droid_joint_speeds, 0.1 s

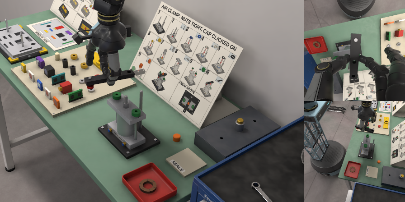R joints 58 29 53 117 -30 50 -64, 591 -148 233, -2 1 -100, 25 97 0, 19, tips 0 -22 175, 30 94 176, 0 20 177, -30 96 176. Torso joints 570. Base. Camera -7 -1116 981, 50 63 -60, 80 -60 4

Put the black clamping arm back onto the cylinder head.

[0.04, 0.25, -0.04, -0.12, -0.29, -0.04, -0.57, 0.97, 0.000, 0.000, 0.000, 0.000, 0.000, 0.000, 0.000, 0.000, 0.000, 0.000, 0.000, 0.000, 0.003, 0.000, 0.000, 0.00]
